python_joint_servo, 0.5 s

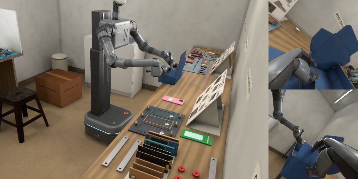R joints 37 34 -15 72 115 -75 -75, 621 -102 914, 7 67 -74, 6 74 67, 34, tips 17 12 123, 27 82 124, 6 44 75, -13 40 66. L joints 11 39 -23 102 79 -24 52, 616 109 881, 14 -97 -17, -97 -17 17, 5, tips 19 -30 123, 25 -60 124, 6 -44 75, -13 -40 66. Torso joints 630. Base. Camera 1229 -1763 1574, -43 80 -43, 86 50 7
right.servo_j([0.642, 0.586, -0.270, 1.253, 2.013, -1.304, -1.316])
right.gripper.move(0.034)
right.move_thumb(0.017, 0.012, 0.123)
right.move_index(0.027, 0.082, 0.124)
right.move_middle(0.006, 0.044, 0.075)
right.move_ring(-0.013, 0.040, 0.066)
left.servo_j([0.191, 0.673, -0.409, 1.775, 1.380, -0.415, 0.899])
left.gripper.move(0.005)
left.move_thumb(0.019, -0.030, 0.123)
left.move_index(0.025, -0.060, 0.124)
left.move_middle(0.006, -0.044, 0.075)
left.move_ring(-0.013, -0.040, 0.066)
torso.move(0.630)
base.move(0.000, 0.000, 0.000)

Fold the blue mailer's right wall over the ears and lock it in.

right.servo_j([0.656, 0.579, -0.274, 1.229, 2.009, -1.308, -1.321])
right.gripper.move(0.033)
right.move_thumb(0.017, 0.013, 0.124)
right.move_index(0.027, 0.080, 0.125)
left.servo_j([0.199, 0.669, -0.415, 1.743, 1.414, -0.426, 0.874])
left.gripper.move(0.021)
left.move_thumb(0.011, -0.023, 0.123)
left.move_index(0.026, -0.077, 0.126)
left.move_middle(0.006, -0.044, 0.074)
left.move_ring(-0.013, -0.041, 0.066)
torso.move(0.629)
